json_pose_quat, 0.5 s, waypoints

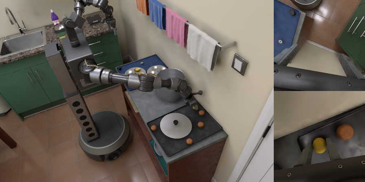R 698 -573 26, 42 -7 -91, -17 -99 0, 35. L 412 372 308, 0 0 -100, -16 99 0, 110. Base. Camera 46 -1363 1184, 20 69 -69, 91 -39 -12
{"right": {"position": [0.698, -0.573, 0.026], "rotation": [0.019, 0.973, -0.083, 0.216], "gripper": 0.035}, "left": {"position": [0.412, 0.372, 0.308], "rotation": [0.001, 0.082, -0.997, 0.002], "gripper": 0.110}, "base": [0.000, 0.000, 0.000]}

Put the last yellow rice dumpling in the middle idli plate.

{"right": {"position": [0.687, -0.552, 0.123], "rotation": [0.017, 0.973, -0.075, 0.217], "gripper": 0.033}}
